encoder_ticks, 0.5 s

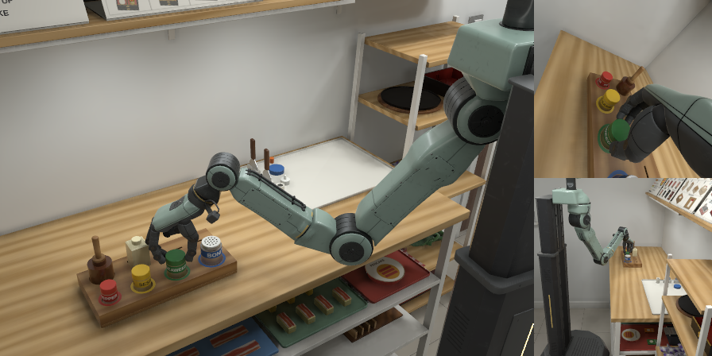R joints -62 28 98 1 -88 -2, 363 580 98, 1 0 -100, 44 90 0, 44, tips 20 21 149, 32 84 150, 8 85 150, -13 52 67. Torso joints 638. Base. Camera -670 796 928, 79 -35 -51, -40 -92 2
1341,2363,3162,2054,1041,2028,44,20,21,149,32,84,150,8,85,150,-13,52,67,638,0,0,2048

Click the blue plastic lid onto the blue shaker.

1342,2362,3163,2054,1041,2028,70,20,10,149,31,100,150,8,100,150,-13,50,74,638,0,0,2048
